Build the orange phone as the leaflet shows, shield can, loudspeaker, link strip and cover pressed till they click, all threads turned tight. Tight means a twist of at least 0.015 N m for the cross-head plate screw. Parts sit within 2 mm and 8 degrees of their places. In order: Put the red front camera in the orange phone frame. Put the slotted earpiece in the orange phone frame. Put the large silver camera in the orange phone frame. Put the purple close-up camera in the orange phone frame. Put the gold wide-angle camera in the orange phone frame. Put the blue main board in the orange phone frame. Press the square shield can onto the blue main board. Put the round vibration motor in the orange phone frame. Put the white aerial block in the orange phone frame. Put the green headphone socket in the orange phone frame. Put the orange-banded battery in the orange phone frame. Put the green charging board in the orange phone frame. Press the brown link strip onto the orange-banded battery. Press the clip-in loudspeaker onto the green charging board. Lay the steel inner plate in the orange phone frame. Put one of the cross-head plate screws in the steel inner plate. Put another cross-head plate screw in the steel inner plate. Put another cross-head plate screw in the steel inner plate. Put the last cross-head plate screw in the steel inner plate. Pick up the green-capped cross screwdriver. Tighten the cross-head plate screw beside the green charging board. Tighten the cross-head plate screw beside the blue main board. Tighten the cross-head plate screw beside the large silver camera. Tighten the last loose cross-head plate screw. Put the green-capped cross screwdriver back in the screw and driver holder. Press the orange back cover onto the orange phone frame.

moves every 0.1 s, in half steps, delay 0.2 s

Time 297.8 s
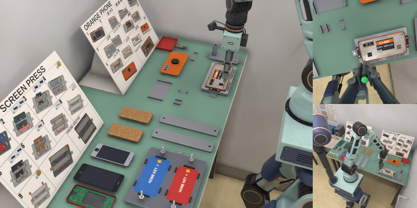C539 R569705546499600500530500595011e588567494

R500496500500416500500
R500498502500400500500
R500498502500396500500
R500498500502394500500
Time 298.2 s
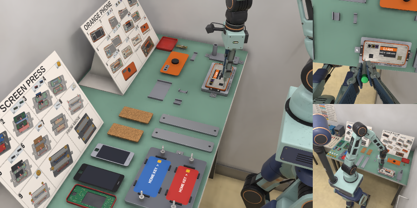C539 R569704547499600500488500599011e590566494

R500500500502396500500
R500500500500394500500
R498500500500394500500
R498498500500396500500
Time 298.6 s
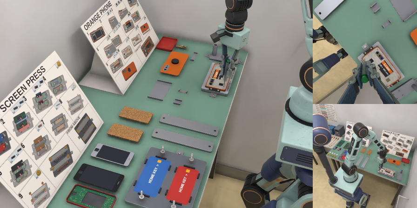C539 R569704547499600500420499560011e594565497

R500498500500396500500
R500498502500394500500e521500514
R500500500500396500500
R498500500500396500500
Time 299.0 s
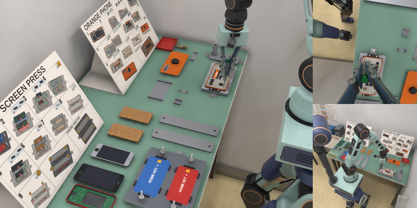C539 R569703547499600500401499485011e598565499

R498500500500398500500
R500500500500396500500
R500500498500404500500
R500506498500440500500
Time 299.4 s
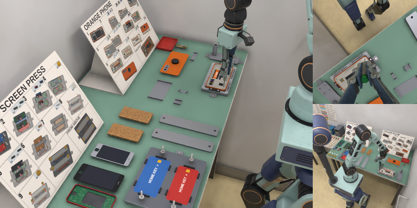C539 R568703547499600500442499419011e601565501

R500512500500486500500
R500510500500542500500
R500504500500584500500
R500502500500602500500
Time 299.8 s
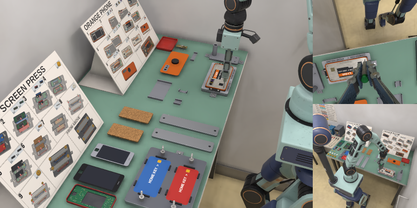C539 R568705547499600499469499405011e603566504

R500502500500606500500
R500502500500608500500
R500504500500606500500
R500504500500608500500
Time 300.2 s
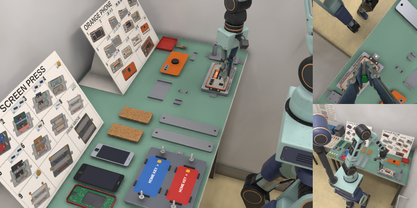C539 R568705547499600500412499452011e599566501

R500504500500606500500
R500504500500606500500e487502493
R500504500500606500500
R500504500500608500500
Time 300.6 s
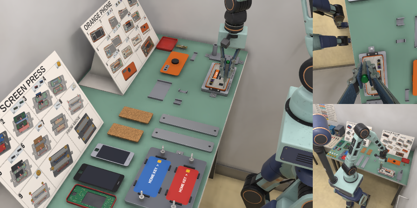C539 R569705547499600500404499529011e595566499

R500504500500606500500
R500504500500608500500
R500504500500606500500
R500504500502606500500
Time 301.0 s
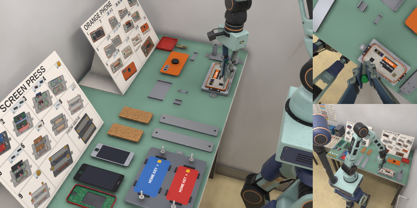C539 R569705547499600499454500589011e592566497

R500504500502600500500
R500498502500564500500
R500494502500516498500
R500492500500460498500
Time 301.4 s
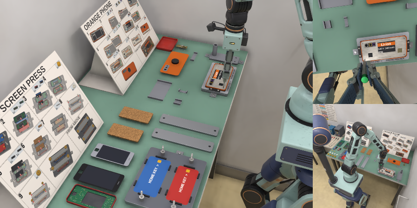C539 R569705546498600500526500597011e588567494

R500496500500416500500
R500498502500398500500
R500498502500394500500
R500498500500396500500
